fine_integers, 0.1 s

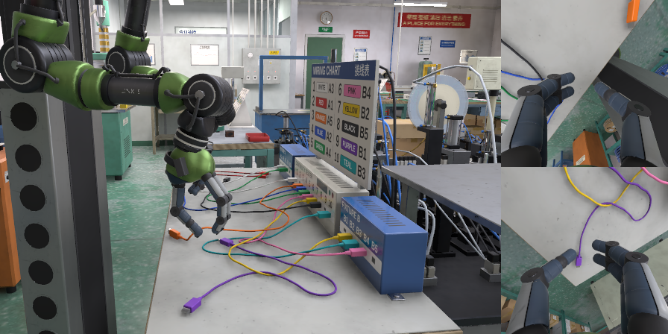R 322 -266 109, 29 -12 -95, 95 -9 30, 23, tips 0 -21 145, 12 19 147, -12 20 147. L 182 74 82, -13 -13 -98, -71 -68 18, 29, tips 0 24 145, 12 -23 147, -12 -23 147. Base. Camera 497 -981 383, -13 97 -22, 99 13 0
32150,-26558,10924,21251,18979,2017,2305,0,-2054,14523,1151,1946,14661,-1151,1975,14657,18210,7360,8240,27344,-11618,-1021,2948,0,2388,14531,1151,-2270,14654,-1151,-2269,14678,0,0,0

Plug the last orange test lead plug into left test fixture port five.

31854,-23265,10176,16602,23913,1867,2322,0,-2067,14520,1151,1953,14676,-1151,2011,14667,18221,7533,8151,27302,-11741,-1069,2965,0,2396,14527,1151,-2250,14648,-1151,-2255,14672,6,2,1
